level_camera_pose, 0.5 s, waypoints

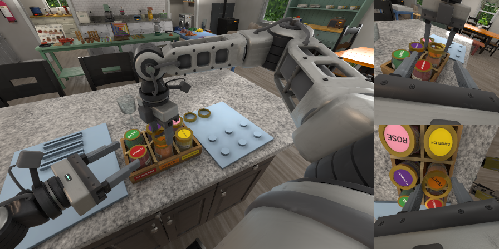R -76 307 300, 0 100 0, 72 0 -69, 60. L -153 286 209, 63 14 76, 77 0 -64, 77. Base. Head -35 42. Camera 425, 0 66 75, 100 0 0
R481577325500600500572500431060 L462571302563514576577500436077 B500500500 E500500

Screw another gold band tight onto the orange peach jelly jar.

R481578325500600500573500432045
